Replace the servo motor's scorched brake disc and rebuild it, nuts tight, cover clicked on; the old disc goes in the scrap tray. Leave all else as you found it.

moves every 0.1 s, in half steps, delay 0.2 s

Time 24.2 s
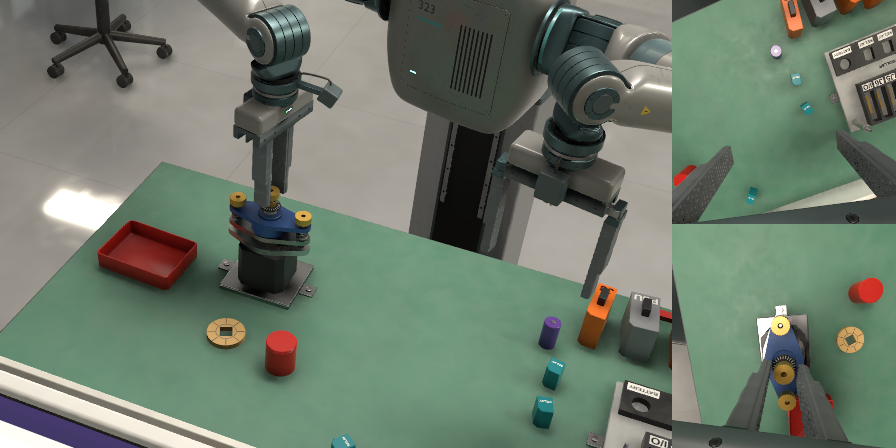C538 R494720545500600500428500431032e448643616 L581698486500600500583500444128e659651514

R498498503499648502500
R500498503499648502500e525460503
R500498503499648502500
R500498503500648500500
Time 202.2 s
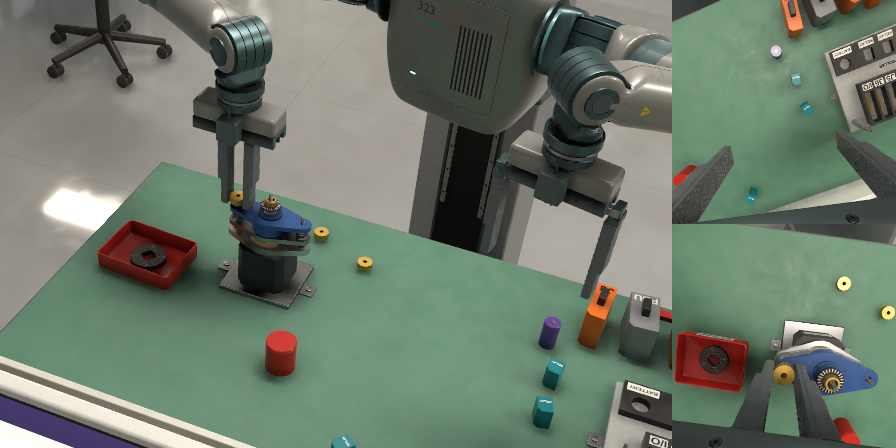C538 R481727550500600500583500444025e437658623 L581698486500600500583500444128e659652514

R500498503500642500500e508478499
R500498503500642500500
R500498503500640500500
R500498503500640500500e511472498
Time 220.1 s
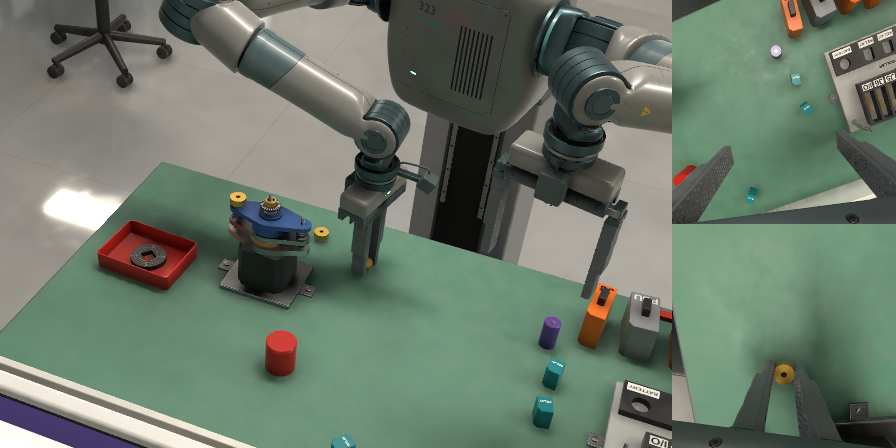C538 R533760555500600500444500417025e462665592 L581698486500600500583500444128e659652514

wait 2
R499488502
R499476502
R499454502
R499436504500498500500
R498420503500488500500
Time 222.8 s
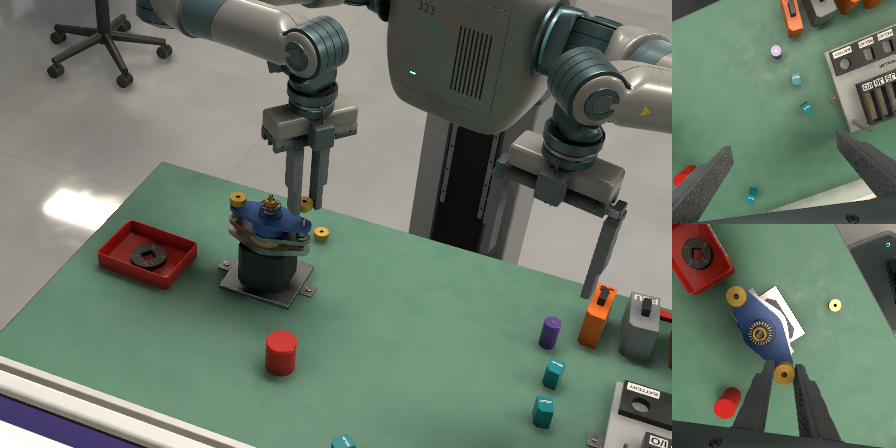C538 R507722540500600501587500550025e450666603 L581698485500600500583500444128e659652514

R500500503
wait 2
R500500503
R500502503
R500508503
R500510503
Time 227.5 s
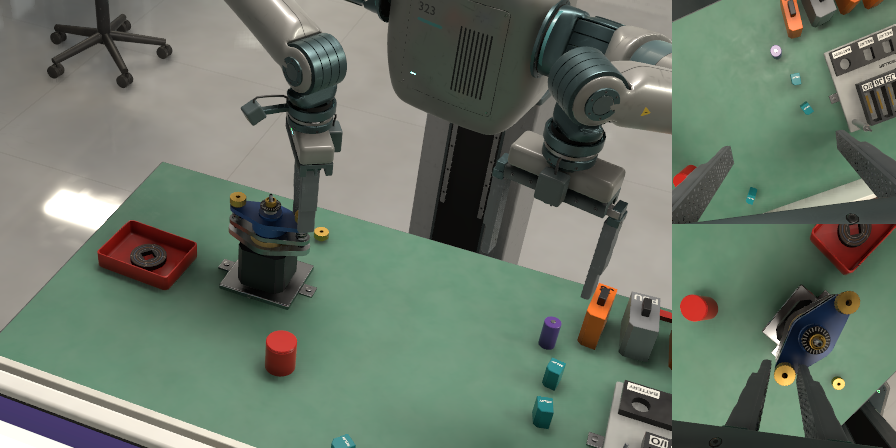C538 R507727540500600500460500592033e458639607 L581698485500600500583500444128e659652514

R499498502498354499500
R499500504500356500500
R500500503500358500500e489536492
R499498502500360500500
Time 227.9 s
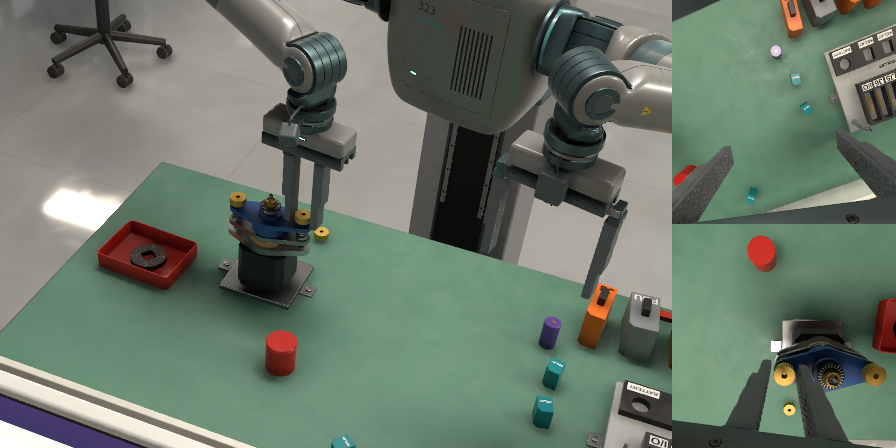C538 R507727540500600500404500527033e454646606 L581698485500600500583500444128e659652514

R499498502500360500500
R500498503498360499500
R499500504500358500500
R498498503500358500500e493530495
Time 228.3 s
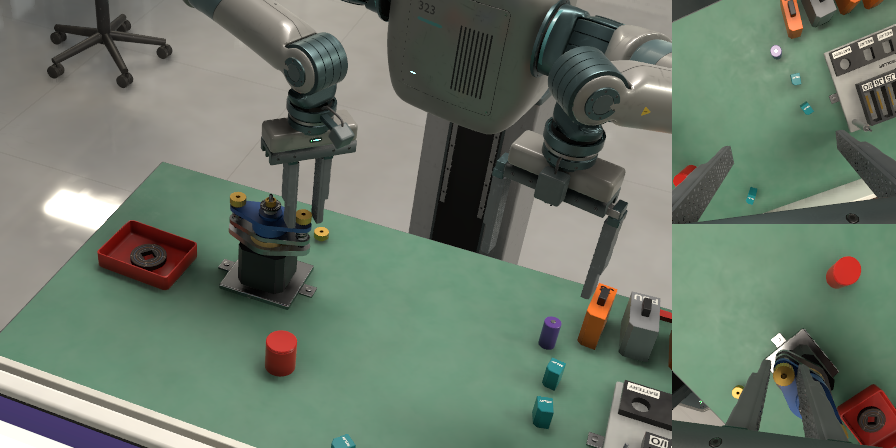C538 R507727540500600500417500445033e452652605 L581698486500600500583500444128e659651514

R500498503500360500500
R500498503500360500500
R500498503500360500500
R499498504500358500500e496524495
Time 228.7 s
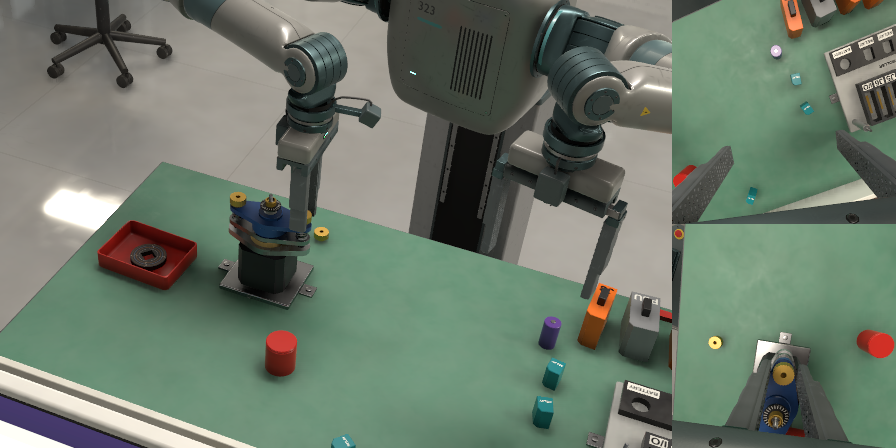C538 R507727540500600500487500401033e451657605 L581698486500600500583500444128e659652514

R498500503500358500500
R500498503500360500500
R500498503500360500500
R500498503500360500500
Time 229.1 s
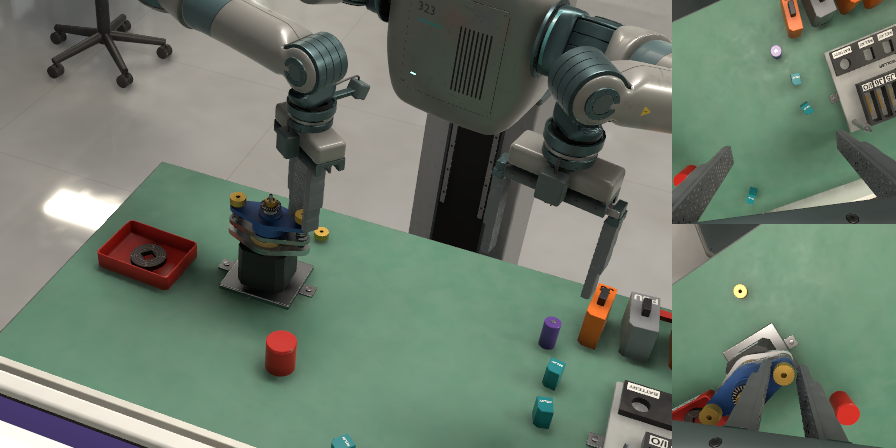C538 R507727540500600500567500426033e450661604 L581698486500600500583500444128e659652514

R499500502500358500500e499522494
R499500502500358500500
R500498503500366500500
R500498503500408500500
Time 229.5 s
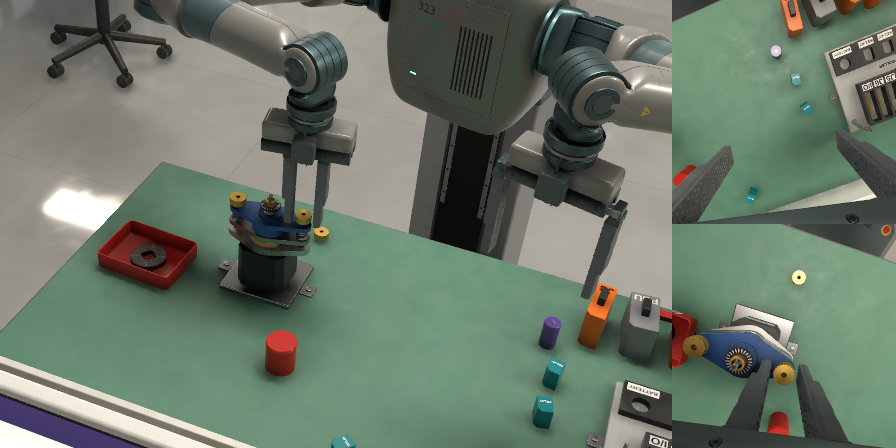C538 R507727540500600500600500501033e450665603 L581698485500600500583500444128e659651514

R500498503500460500468
R498500503500532500500
R499498504500590500500
R499498504500626500500e503480502
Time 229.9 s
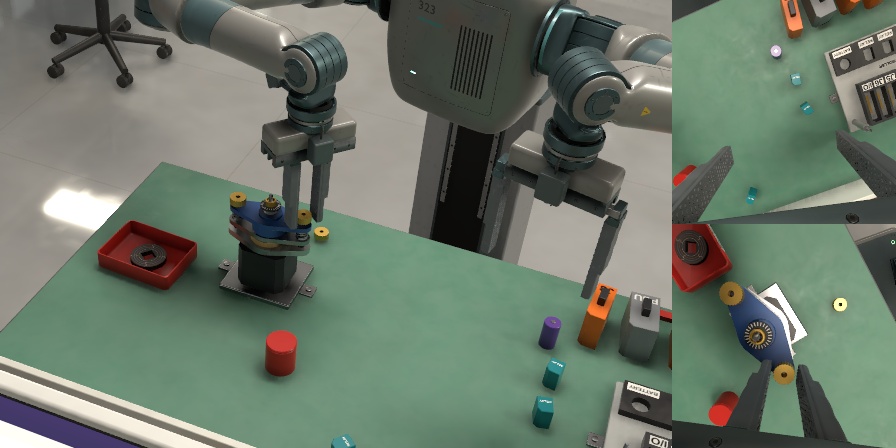C538 R507727540500600500588500548025e450667603 L581698485500600500583500444128e659651514

R499498504500638500500
R499498504500640500500
R499498504500642500500
R500498503500642500500
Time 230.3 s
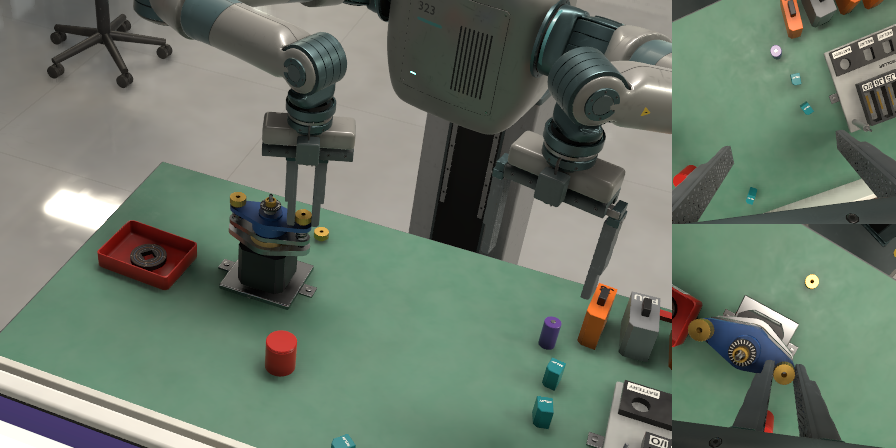C538 R507727540500600500597500478025e450663604 L581698485500600500583500444128e659652514

R500498503500642500500e507476500
R500498503500640500500
R500498503500640500500
R500500503500640500500
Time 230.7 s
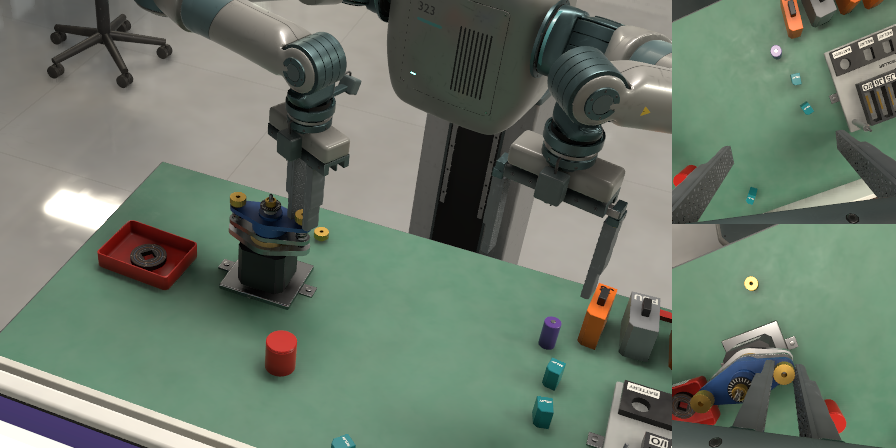C538 R507727540500600500547500412025e450659605 L581698486500600500583500444128e659652514

R500500503500642500500e510474500
R500500503500642500500
R502500501500642500500
R502500501500640500500
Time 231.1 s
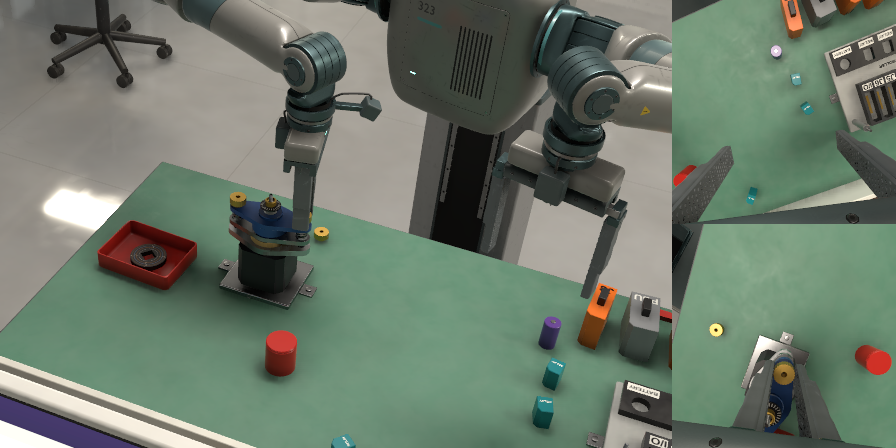C538 R507727540500600500464500407025e451654605 L581698486500600500583500444128e659652514

R502500501500640500500e512472501
R502500501500640500500
R500500500500642500500
R500500500500642500500e515466503
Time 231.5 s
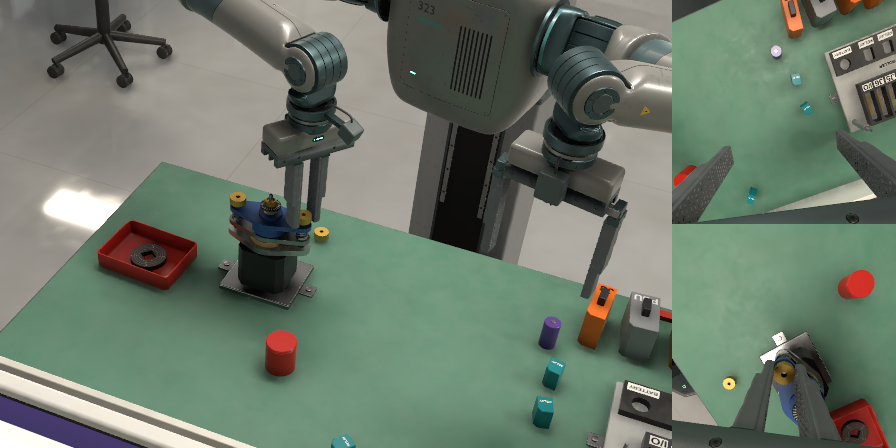C538 R507727540500600500406500466025e453649606 L581698486500600500583500444128e659652514

R500500500500644500500
R500500500500646500500
R500500500498648499500
R499500502500648500500
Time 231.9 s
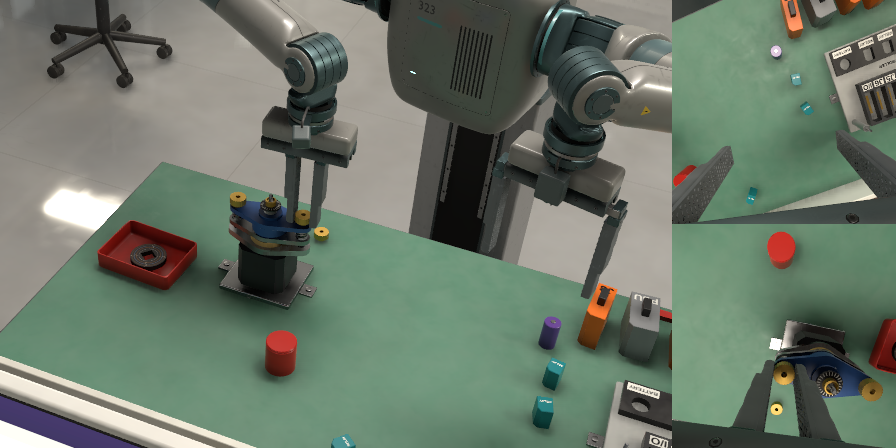C538 R507727540500600500413500549025e456643607 L581698486500600500583500444128e659652514

R499500502500648500500e528456502
R499500502499636502500
R499500502499594502500
hold
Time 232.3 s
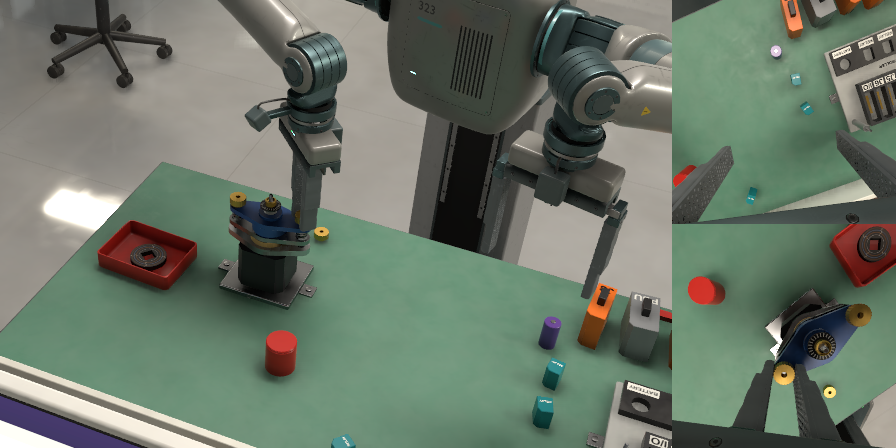C538 R507727540501600500484500599025e460635608 L581698486500600500583500444128e659652514

hold
hold
hold
R499500502500450500510
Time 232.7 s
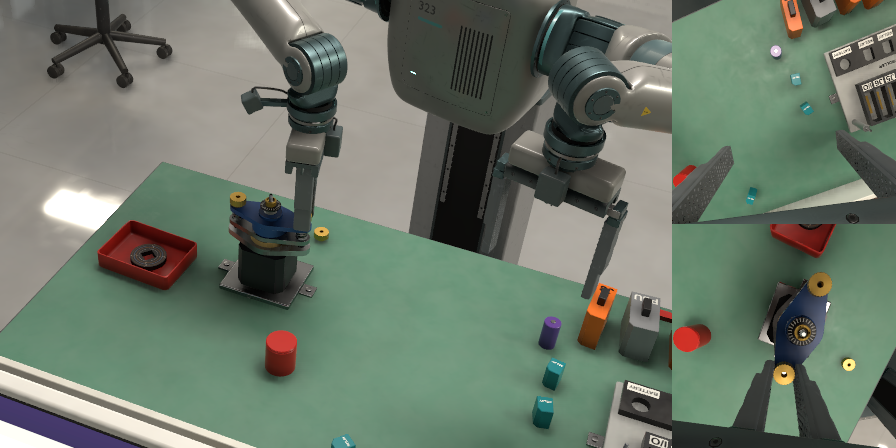C538 R507727540500600500514500599025e461633608 L581698485500600500583500444128e659652514

R499500502500400500508
R498500503500362500500
R498498503498354499500
R498496503498352499500
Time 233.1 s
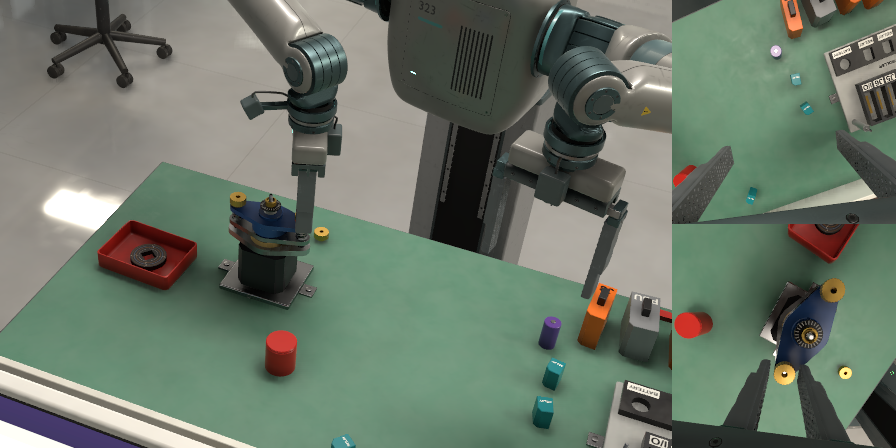C538 R507727540500600500479500598033e459638607 L581698485500600500583500444128e659652514

R500498503498352499500e483540493
R500498503500354500500
R500498503499358502500
R500498503500360500500
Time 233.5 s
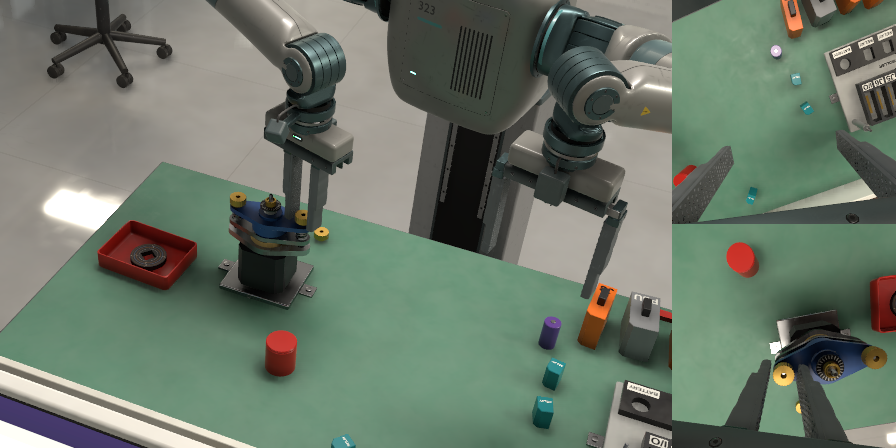C538 R507727540500600500411500545033e455645607 L581698486500600500583500444128e659652514

R498498503500360500500
R498500503500358500500
R499500502498358499500e493532493
R500498503498358499500
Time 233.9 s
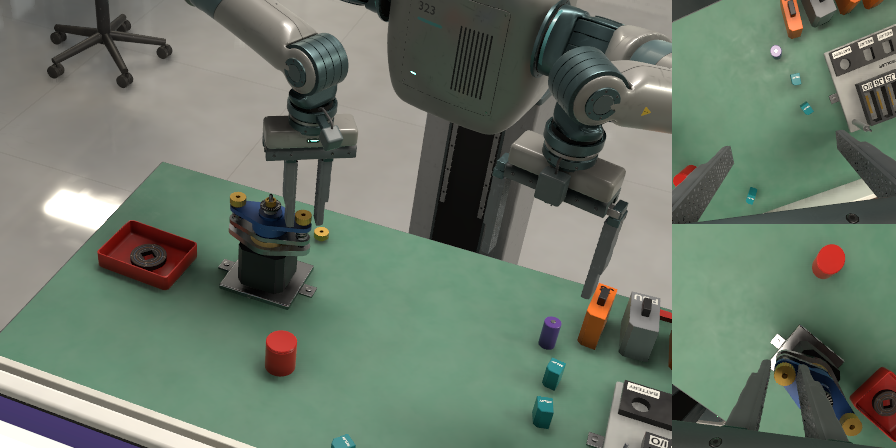C538 R507727540500600500408500462033e452651606 L581698485500600500583500444128e659652514

R500498503500360500500
R500498503500360500500
R499498502500360500500
R499500502500360500500
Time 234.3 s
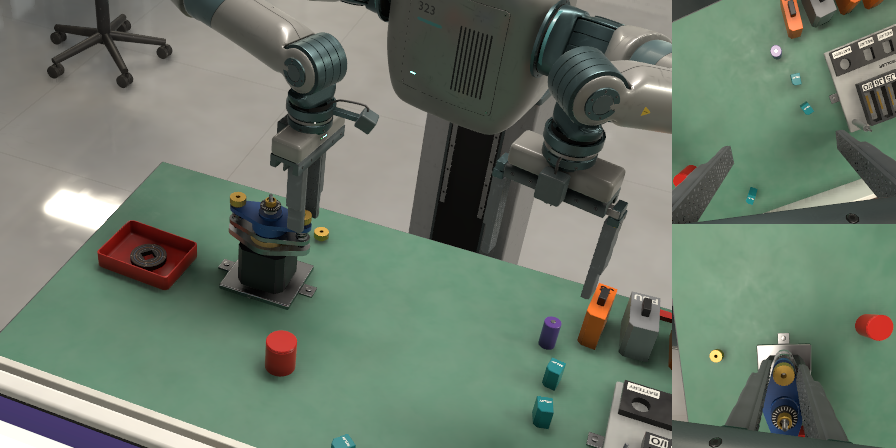C538 R507727540500600500469500405033e451656605 L581698486500600500583500444128e659652514

R500498503500360500500e496526495
R500500503500358500500
R499498504500358500500
R499500504500358500500
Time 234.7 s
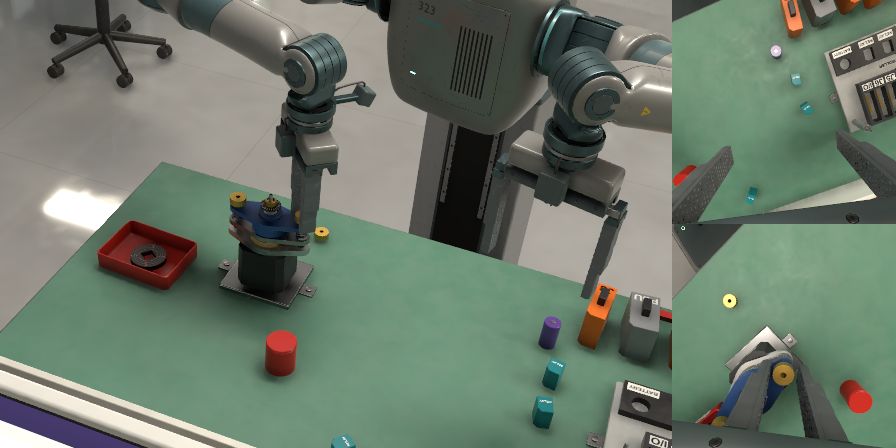C538 R507727540500600500551500414033e450661604 L581698485500600500583500444128e659651514

R499498502500360500500e502518494
R500498503500360500500
R500498503500360500500
R500498503500370500500
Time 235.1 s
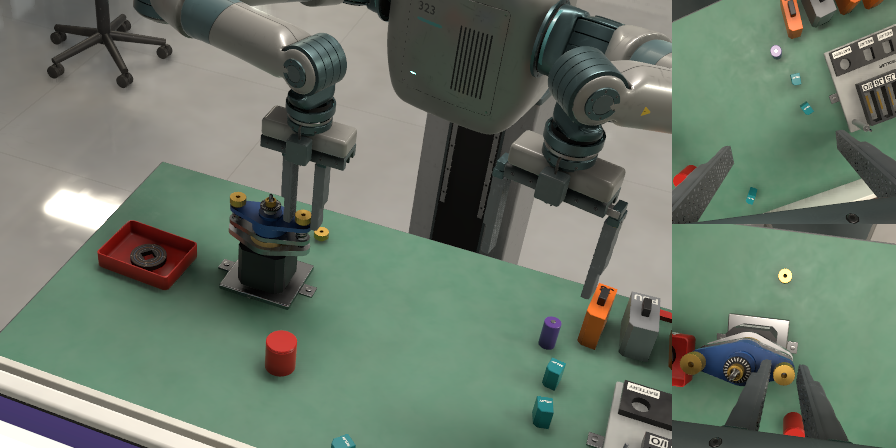C538 R507727540500600500598500482033e450665603 L581698485500600500583500444128e659652514

R498498503499410502500
R499498502497466500467
R499498504500538500500
R500498503500596500500e502486501
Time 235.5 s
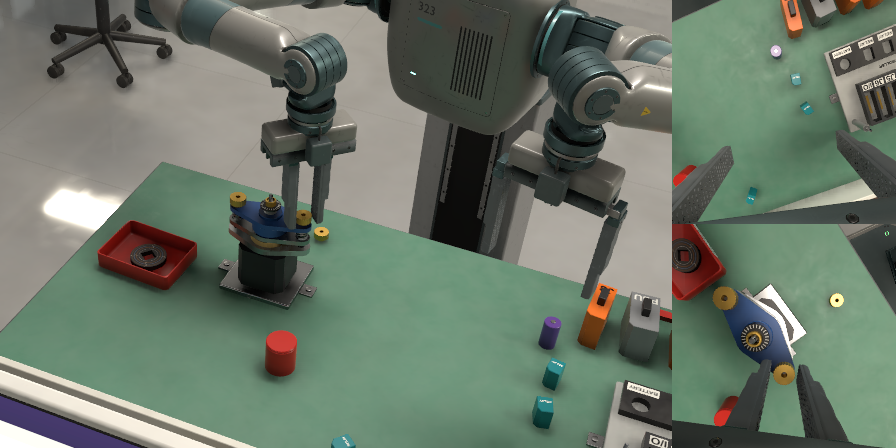C538 R507727540500600500587500549033e450667603 L581698485500600500583500444128e659652514

R499498504500628500500
R500498503500638500500
R500498503500640500500
R500498503500642500500e503480502
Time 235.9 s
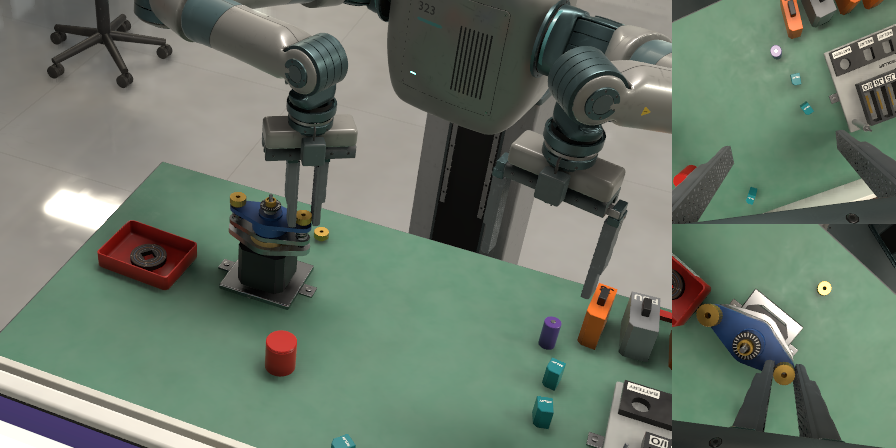C538 R507727540500600500600500497025e450664603 L581698486500600500583500444128e659651514

R500498503500642500500
R500498503500642500500
R500498503500640500500e505476503
R500498503500640500500
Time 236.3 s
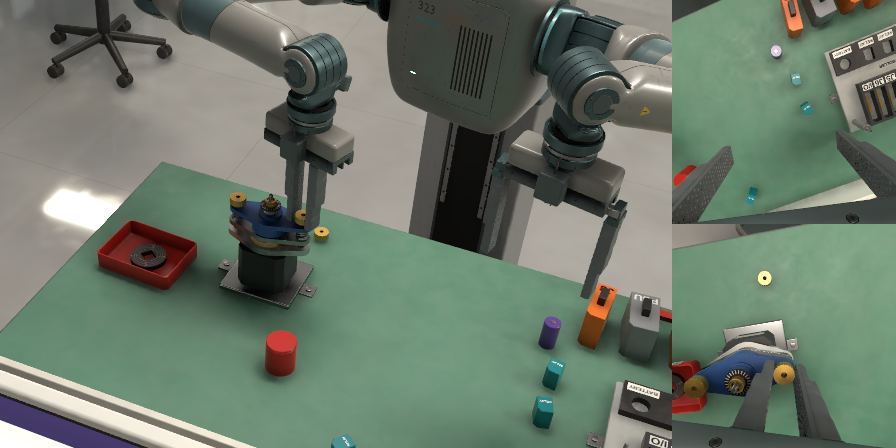C538 R507727540500600500563500422025e450661604 L581698486500600500583500444128e659651514

R500498503500640500500
R500498503500642500500
R500498503500642500500
R502498501500642500500e508474503
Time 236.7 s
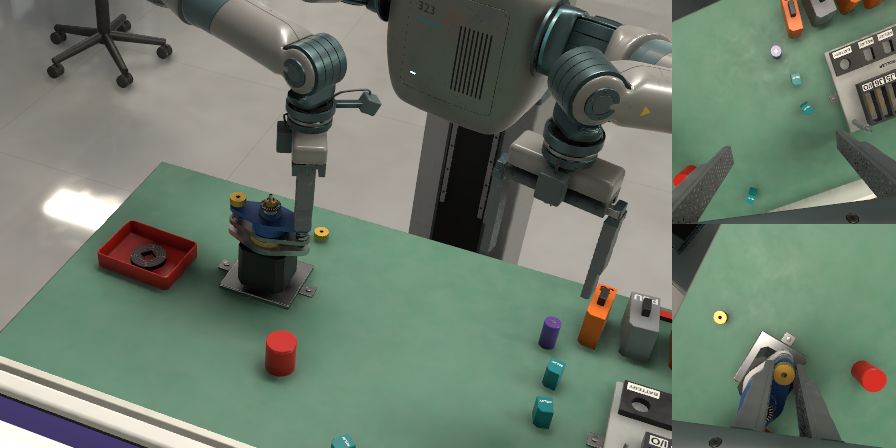C538 R507727540500600500483500401025e451656605 L581698486500600500583500444128e659652514

R502498501500640500500
R502498501500640500500
R502498501500640500500e513468502
R500498500500642500500
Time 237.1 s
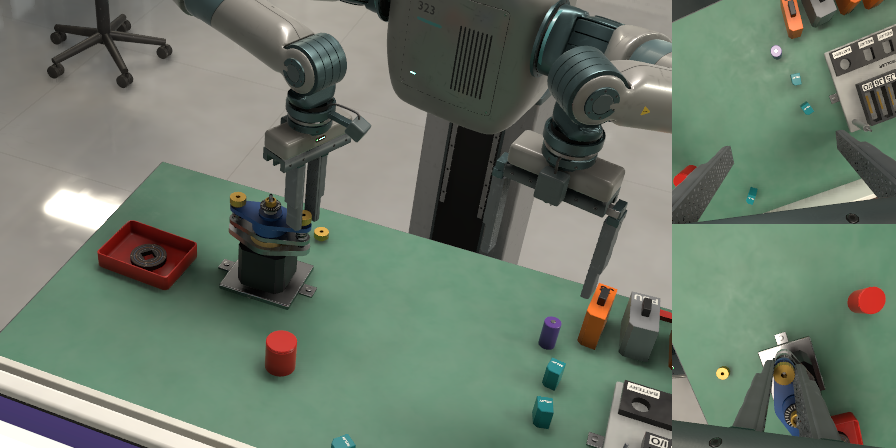C538 R507727540500600500414500448025e452651606 L581698486500600500583500444128e659652514

R500498500500642500500
R500500500500642500500
R500500500500642500500e519464501
R499500502500644500500
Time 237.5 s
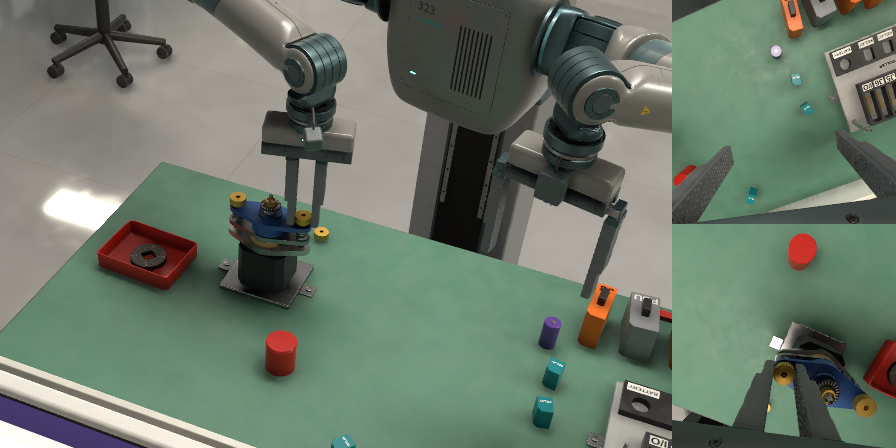C538 R507727540500600500405500531025e455645606 L581698486500600500583500444128e659652514

R499500502500646500500
R499500502500646500500
R499500502500636500500
R499500502500594500500
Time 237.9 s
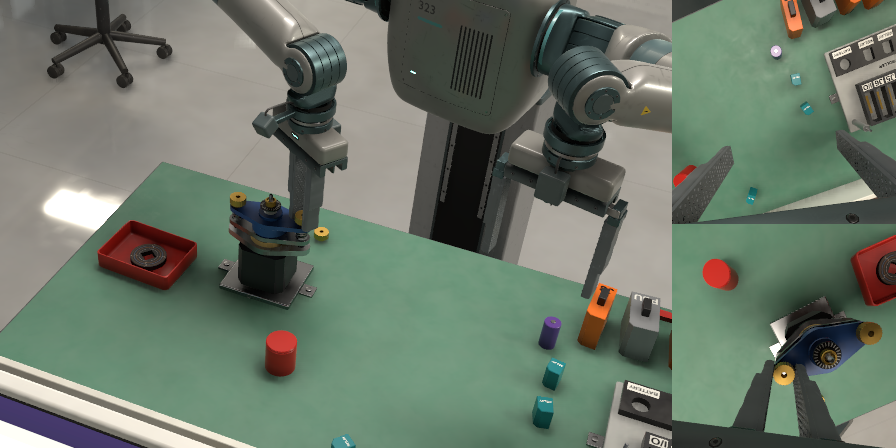C538 R507727540500600500463500593025e458638607 L581698486500600500583500444128e659652514

R499498502500536500510
R499498502500460500508
R499498502500400500500e486530492
R499498504500366500500
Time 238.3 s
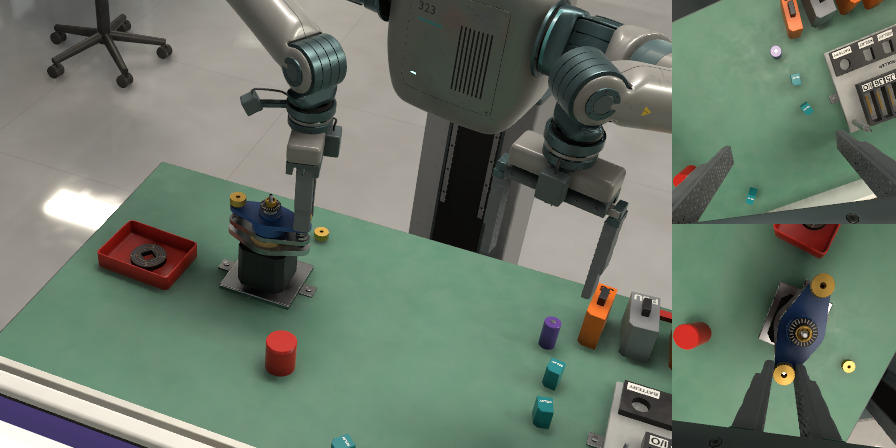C538 R507727540500600500510500599035e460636608 L581698485500600500583500444128e659652514

R499498504499354502500
R499500504500356500500
R499498502500356500500
R499498502500358500500
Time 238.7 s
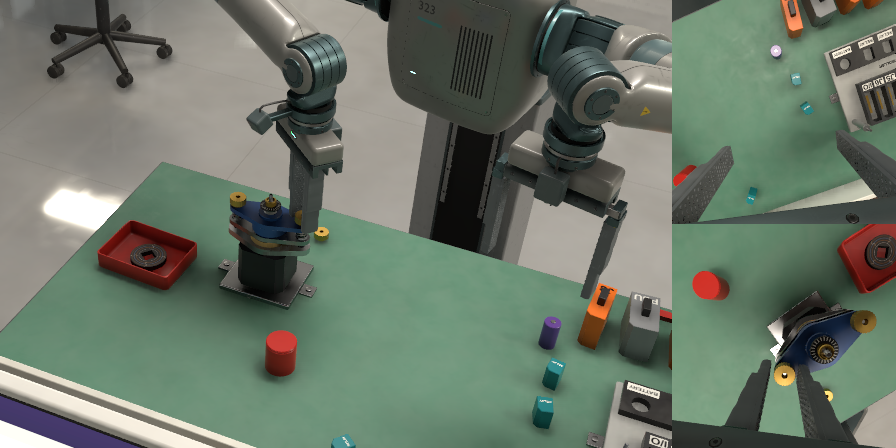C538 R507727540500600500437500578033e456642607 L581698486500600500583500444128e659651514

R500498503500360500500e487536494
R499500504498360499500
R499498504498360499500
R498498503500358500500
